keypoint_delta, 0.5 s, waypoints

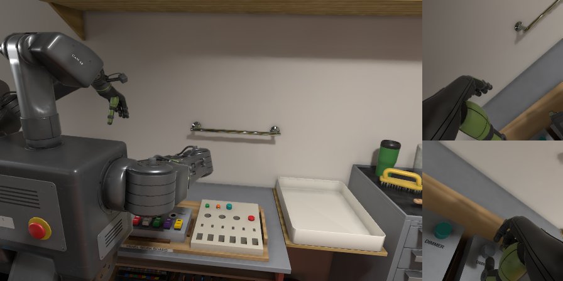R -287 607 963, 0 100 0, 28 0 96, 18, tips 17 23 106, 17 70 108, 7 44 74, -10 41 64, -21 39 58. L -367 254 1027, 0 100 0, -22 0 -98, 96, tips 15 12 123, 21 -106 124, 4 -106 125, -13 -107 122, -28 -104 102. Base. Camera 681, 1 31 95, 100 -3 0

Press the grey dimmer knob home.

R501505517502500506500499498t500500500i500500500m500500500r500499502l500500501 L500500500500500500500500500 B500500500
